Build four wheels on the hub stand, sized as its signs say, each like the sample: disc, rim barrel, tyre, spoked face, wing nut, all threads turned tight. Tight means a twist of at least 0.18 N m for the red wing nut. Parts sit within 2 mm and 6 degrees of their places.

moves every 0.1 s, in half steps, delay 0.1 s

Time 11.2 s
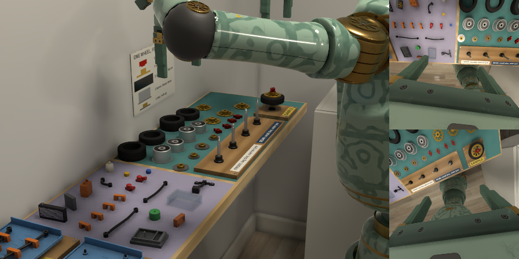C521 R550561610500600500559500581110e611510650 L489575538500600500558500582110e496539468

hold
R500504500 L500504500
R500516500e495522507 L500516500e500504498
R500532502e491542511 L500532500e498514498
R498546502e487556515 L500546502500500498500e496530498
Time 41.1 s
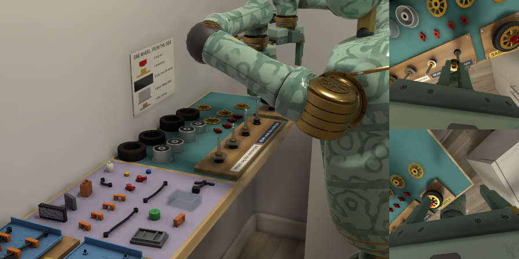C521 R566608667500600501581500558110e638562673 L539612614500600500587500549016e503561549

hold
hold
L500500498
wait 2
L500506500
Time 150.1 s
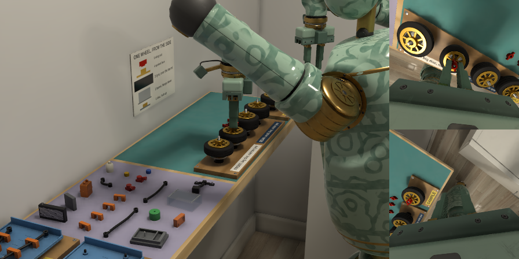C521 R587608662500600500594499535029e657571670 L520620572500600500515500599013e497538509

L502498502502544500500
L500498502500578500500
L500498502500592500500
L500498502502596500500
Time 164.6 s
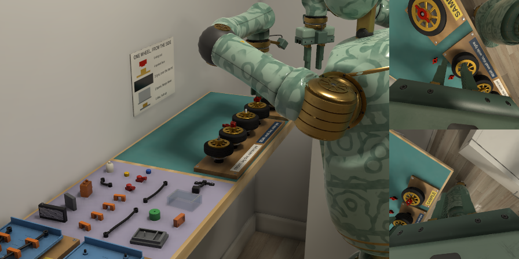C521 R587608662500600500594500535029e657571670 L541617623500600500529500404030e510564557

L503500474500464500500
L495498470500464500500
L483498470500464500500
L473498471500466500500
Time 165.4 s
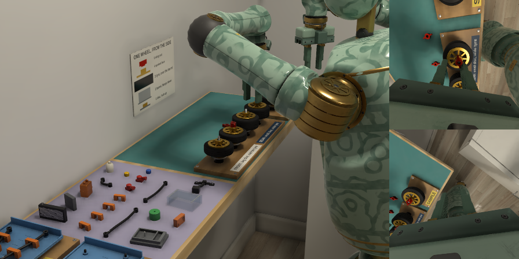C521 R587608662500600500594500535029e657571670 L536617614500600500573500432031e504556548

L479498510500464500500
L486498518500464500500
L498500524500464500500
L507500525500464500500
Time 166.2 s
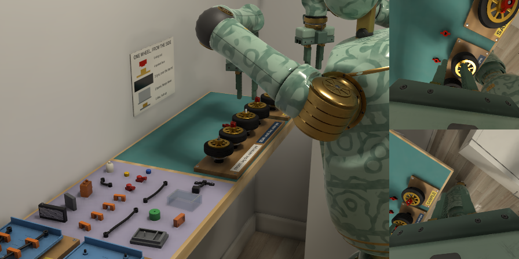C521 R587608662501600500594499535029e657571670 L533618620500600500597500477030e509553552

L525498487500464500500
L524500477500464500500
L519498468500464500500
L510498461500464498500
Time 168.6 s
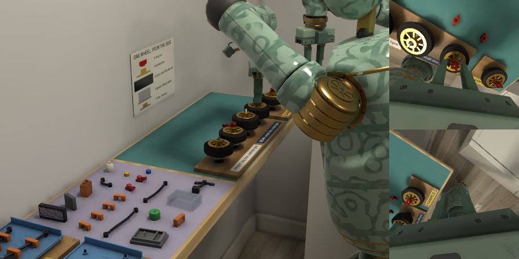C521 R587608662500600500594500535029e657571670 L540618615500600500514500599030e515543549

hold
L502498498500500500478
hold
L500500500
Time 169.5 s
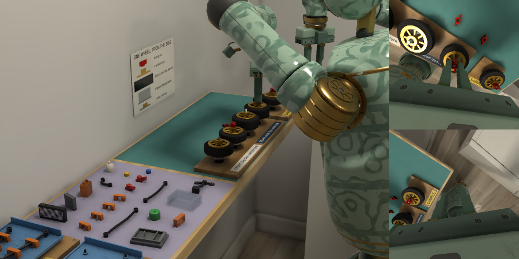C521 R587608662500600500594500535029e657571670 L540618615500600500516500599013e515543549

L498500500502596500500
L498500500502596500500
L498500502502598500500
L498500502502598500500
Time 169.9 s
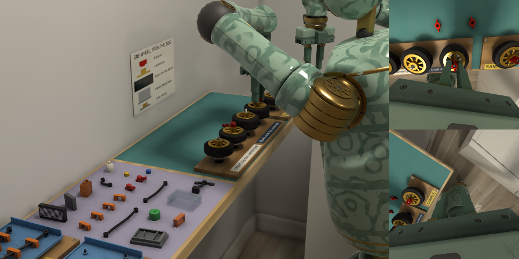C521 R587608662500600500594500535029e657571670 L540618615500600500573500568013e509551550

L498500502502598500500
L498500502502592500504
L500500500500500500500
hold
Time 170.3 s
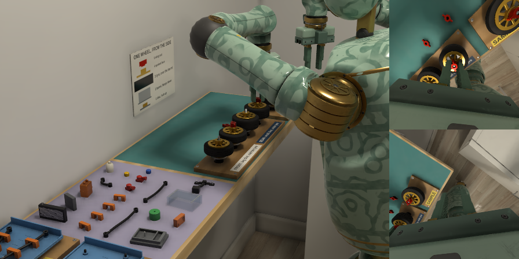C521 R587608662500600500594500535029e657571670 L540618615500600500600500508014e505559551

hold
hold
hold
L502498498500500500520
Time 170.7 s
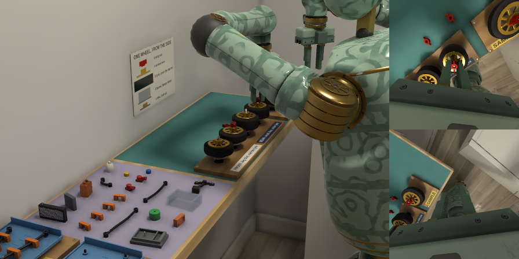C521 R587608662500600500594500535029e657571670 L540618615500600500597500523014e506557551

hold
hold
L500490500
L496478504500496500500
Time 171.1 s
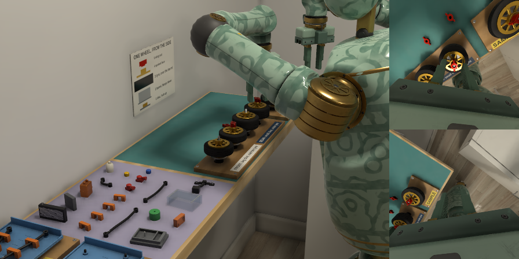C521 R587608662500600500594500535029e657571670 L540618615500600500597500523034e506557550

L490470517500484500500
L483470532500468500500
L473486549500442500500
L466504558500420500490
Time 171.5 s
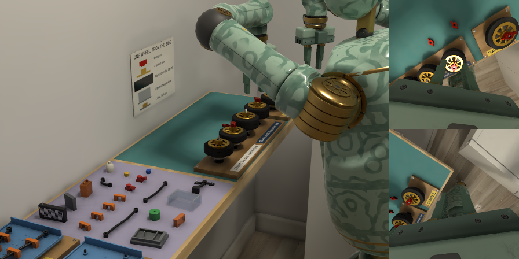C521 R587608662500600500594499535029e657571670 L536612621500600500589500545034e511553553

L464522560500406500500e526534540
L466534558500398500500e518558540
L472550543500404500500e509564533
L479554530500416502500e509554525
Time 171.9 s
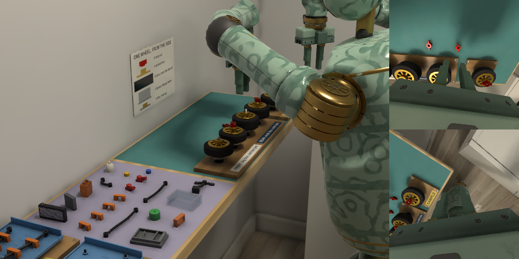C521 R587608662500600500594500535029e657571670 L529619633501600499541500591024e515562561

L490548517500442502500
L497534506500470502500
L498516500502488500500
hold
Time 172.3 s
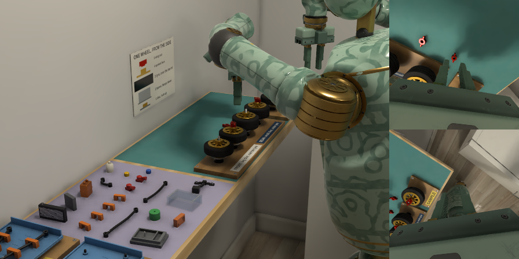C521 R587608662500600500594500535029e657571670 L528626635500600500514500599024e516568563

L502498500500500500500
hold
hold
L500510498
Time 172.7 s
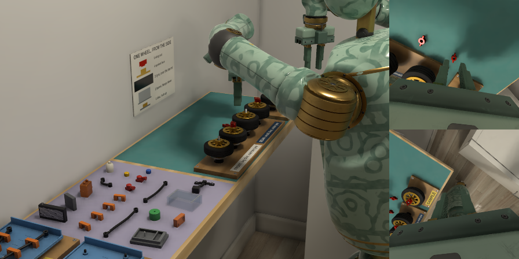C521 R587608662500600500594500535029e657571670 L528626635500600500513500599024e516568563

L500522498
L500538498
L500548500
L502542500
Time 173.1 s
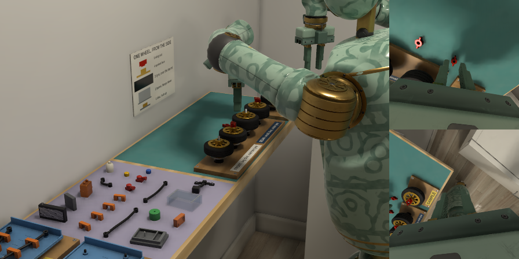C521 R587608662500600500594500535029e657571670 L528632635500600500514500599024e515570563

L502526500
L500512498
L500504498
hold
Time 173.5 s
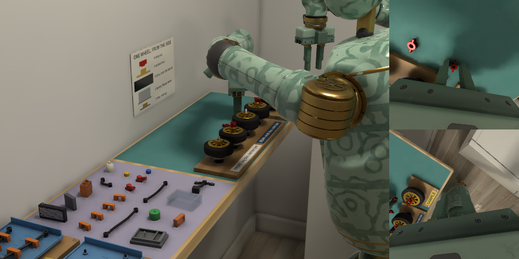C521 R587608662500600500594500535029e657571670 L528637635500600500514500599024e515574564

L502498500500500500485
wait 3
L500500498500500500494
hold
hold
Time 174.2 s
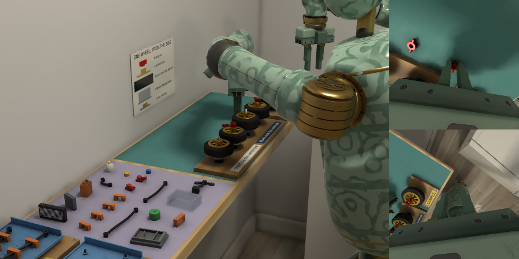C521 R587608662500600500594500535029e657571670 L528637635500600500514500599014e515574564

hold
L500488498
L500474498
L501450492502506500500
L502432482502516500500
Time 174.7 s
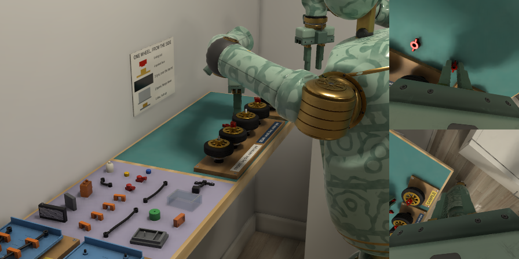C521 R587608662500600500594500535029e657571670 L528634635500600500514500599014e515573563

L502422462500536500500
L504424441500556500500
L504438421500576500500
L503452407500588500500
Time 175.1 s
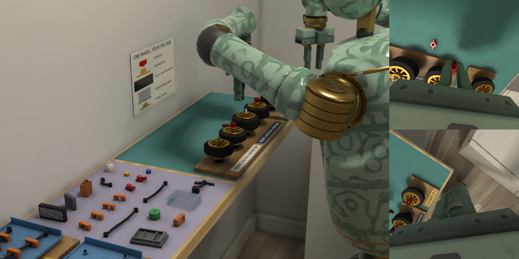C521 R587608662500600500594500535029e657571670 L529619626500600501543499590014e509564557

L504470399498592500500
L504480397498588500500
L504488403498576500500
L503492413498560500500
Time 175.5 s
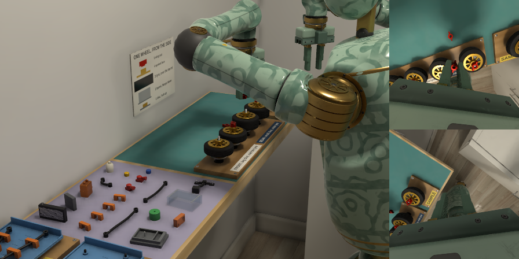C521 R587608662500600500594500535029e657571670 L529613605500600501588500547014e497563542

L504498437498536500500
L502502462498516500500
L502502482
hold
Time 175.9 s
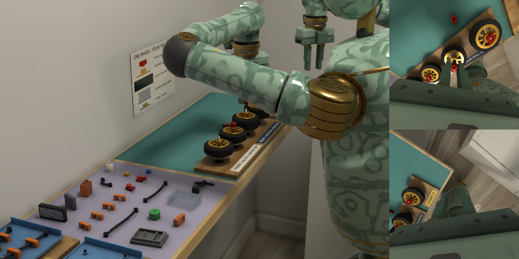C521 R587608662500600500594500535029e657571670 L530612594500600500596500526014e491564533

hold
hold
L502504500
L502510500
L502516500
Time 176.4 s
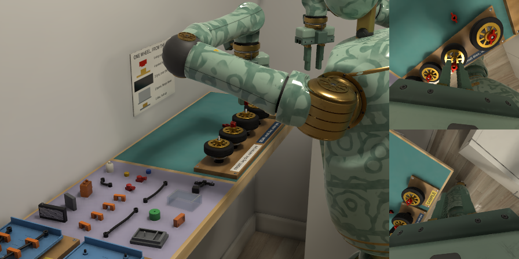C521 R587608662500600500594500535029e657571670 L530613594500600500596500527014e491564532

L502518500
L502516500
L500512500
L500506498
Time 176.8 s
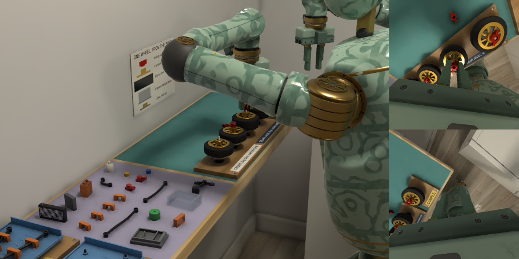C521 R587608662500600500594500535029e657571670 L531616594500600500596500526014e491566533

hold
hold
L500502500500550500500e497532508
L500502500500600500500
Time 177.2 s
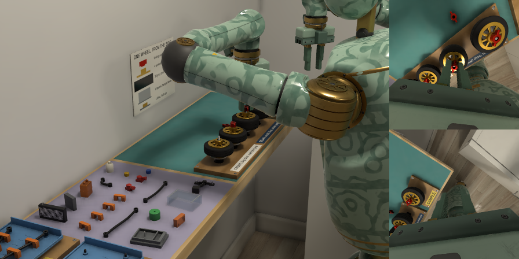C521 R587608662500600500594500535029e657571670 L531617594500600500597500524014e490567533

L498502500502622500500
L498502500502624500500e499560512
L496502500502624502500
L496502500502624502500
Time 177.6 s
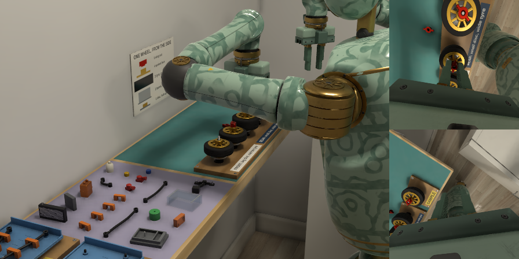C521 R587608662500600500594500535029e657571670 L531617594501600500582499442014e490577535

L496502500502626502500e500520504
L496504500500626502500e500500500
L496504500500624502500e500500500
L496504500500626502500e500504500
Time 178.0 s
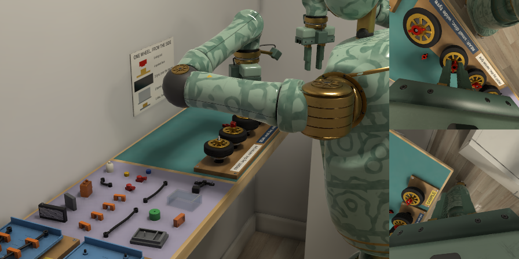C521 R587608662500600500594500535029e657571670 L531617594500600500495500400014e490582536

L496502500500626500500e500502500
L496502500500624502500e500500500
L496502502502624502500e500504500
L496502502502614502500e500504500
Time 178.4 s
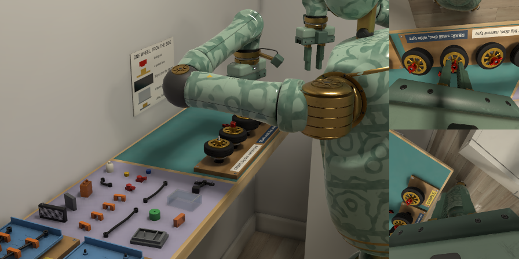C521 R587608662500600500594500535029e657571670 L531617594500600499426500433014e490582536

L496502502502574500500
L496502500500530500500
hold
L498502500500502502500
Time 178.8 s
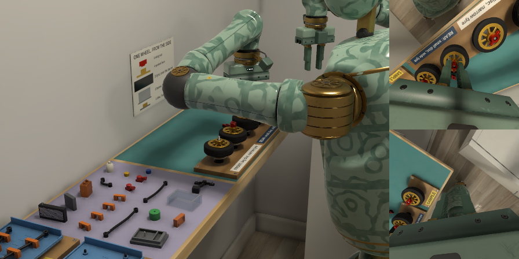C521 R587608662500600500594500535029e657571670 L531617594501600500404501471014e490583536

L500500500500500500500
hold
hold
hold
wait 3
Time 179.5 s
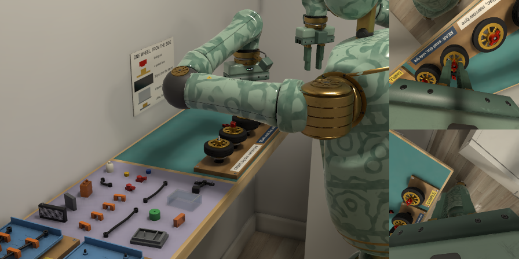C521 R587608662500600500594500535029e657571670 L531617594501600500404501471014e490583537

hold
L500500500500500500516
hold
hold
L501498508500492502500
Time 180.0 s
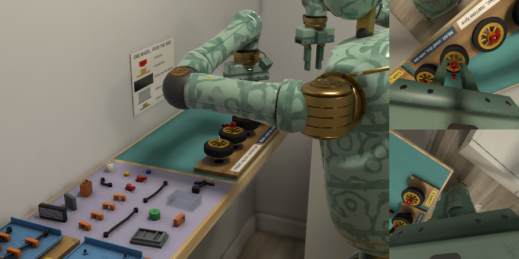C521 R587608662500600500594500535029e657571670 L531617594501600500404501471030e490583537

L502498524500478502500
L505498534500468502500
L509498531500466500500
L514498521502466500500
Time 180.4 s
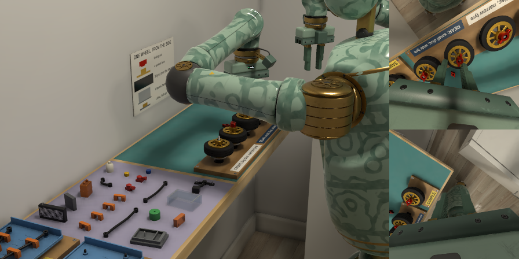C521 R587608662500600500594499535029e657571670 L532617600500600499412499453030e493580541

L519498512502466500500
L524498504500466500500
L525498493500466500500
L522500484500466500500
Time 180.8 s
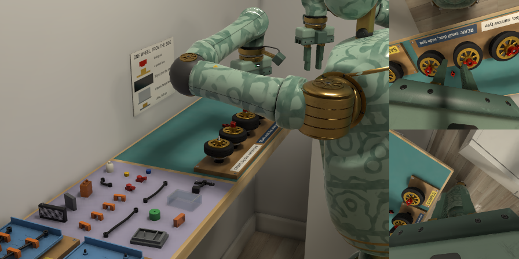C521 R587608662500600500594499535029e657571670 L535617601500600500424499435030e494577542

L518500478500466498500e495488490
L512498477500466498500e493490487
L500498478500464500500
L490500479500466500500
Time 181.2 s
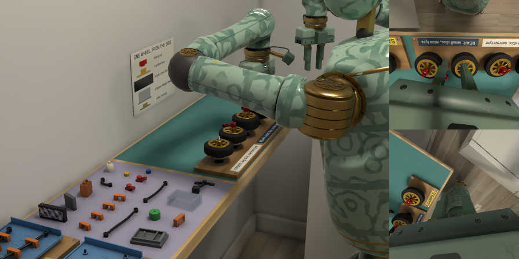C521 R587608662500600500594500535029e657571670 L538617598500600500442500419029e493574541

L480500480500466500500
L473498489498466500500
L466498497498466500500
L459498508500466502500
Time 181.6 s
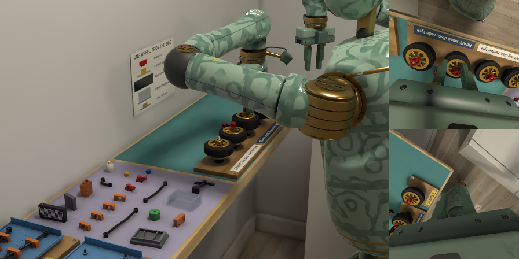C521 R587608662500600500594500535029e657571670 L534617594500600500464500407030e491571536

L459500512500466502500
L470500517500466500500
L480498520500466500500
L490498523500466500500
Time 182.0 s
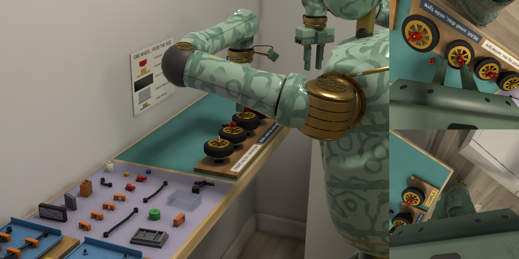C521 R587608662500600500594500535029e657571670 L526617598501600500492500400030e491569534

L498498524500466502500
L510500521500466500500
L520500514500466500500
L527498507500466500500
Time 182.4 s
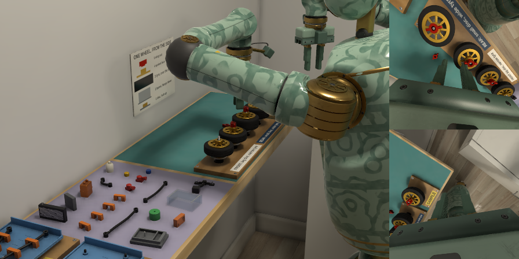C521 R587608662500600500594499535029e657571670 L527617602500600499513499401030e493566537

L528498503502466500500
L526500495502466500500
L519500486500466500500e502488496
L512498479500466500500
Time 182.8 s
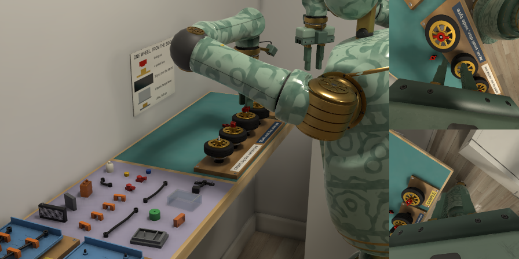C521 R587608662500600500594500535029e657571670 L531617602500600500537500407029e495562538

L505498473500464500500
L495498470500466500500
L485500469498466498500
L475500472498466498500
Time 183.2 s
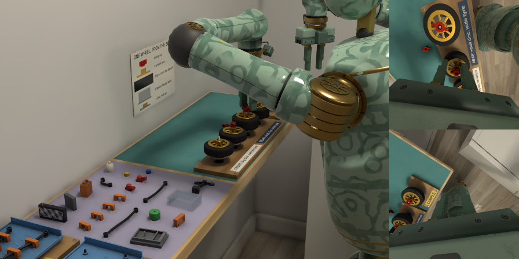C521 R587608662500600500594500535029e657571670 L531617596500600500562500421030e493558533

L469500473500466500500
L468498481500466500500
L471498491498466500500
L474498503498466500500
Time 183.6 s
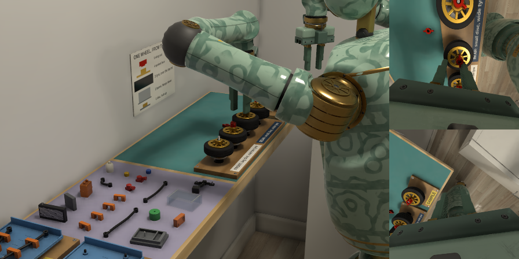C521 R587608662500600500594500535029e657571670 L525617592501600500578500437030e492557528

L479500512500466502500
L486500518500466502500
L496500524500466500500
L509498525500466500500
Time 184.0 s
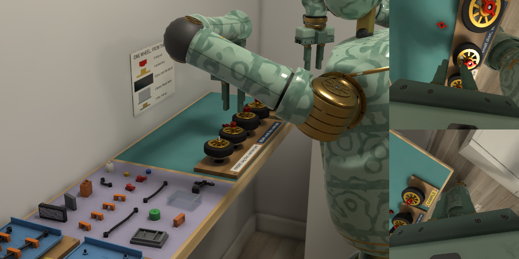C521 R587608662500600500594499535029e657571670 L522618595500600500591500458030e492554528

L513498525500466500500
L518498518500466500500
L521500508502466500500
L524498496502466500500
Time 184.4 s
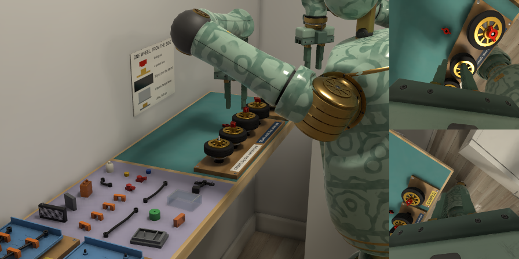C521 R587608662501600500594499535029e657571670 L524617599500600500598500481029e496552532

L527500487500466500500
L524500479500466500500
L517500470500466500500
L510498461500466500500
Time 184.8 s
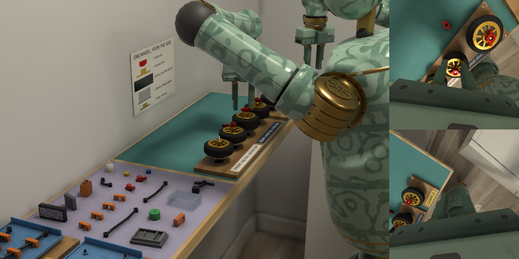C521 R587608662500600500594500535029e657571670 L529618597500600500600500507029e498547532

L506498457498466498500
L498498464500466498500
L489500473500466500500
L484500480498466500500
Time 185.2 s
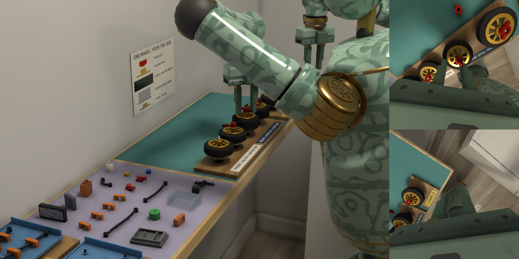C521 R587608662500600500594500535029e657571670 L529618589500600501595500531030e498543526

L480500486498468500500
L478500496500466500500
L477498508500466500500
L482498518500466500500
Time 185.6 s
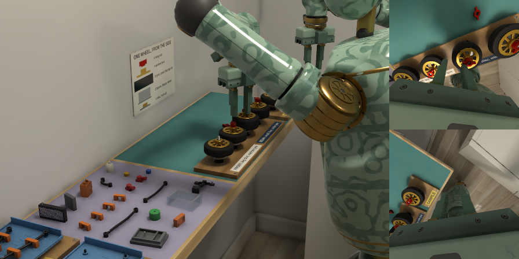C521 R587608662500600500594500535029e657571670 L525618587500600500584500553030e499540523

L485498526500466500500
L494500525500466500500
L504500522500466502500
L518498522500464500500
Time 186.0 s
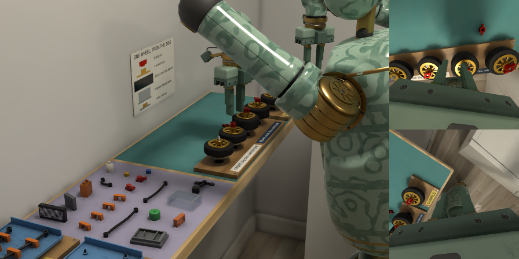C521 R587608662501600500594499535029e657571670 L522618591500600500569500572029e501539525

L528498517500464500500
L531500505502466500500e511494511
L535500492500466500500e507496505
L531498493500456500500e505498506
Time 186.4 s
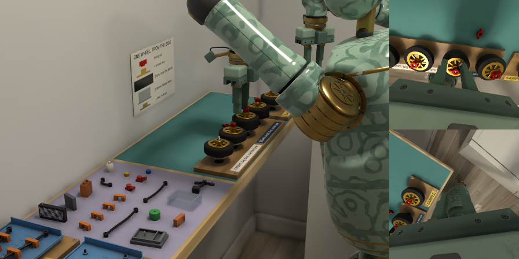C521 R587608662500600500594499535029e657571670 L527618594500600500548500588029e505536529

L520498502500444500500e507496507
L509500505500450500500e503500506
L500500502500474500500e500502502
hold
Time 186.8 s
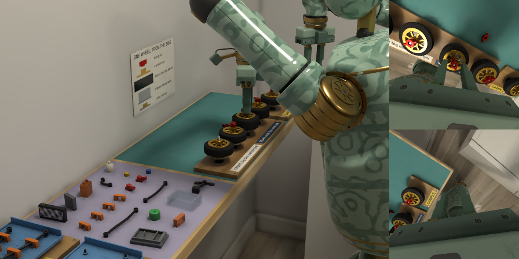C521 R587608662500600500594500535029e657571670 L530618594500600500516500599030e506535530

hold
L502498500500500500478
hold
hold
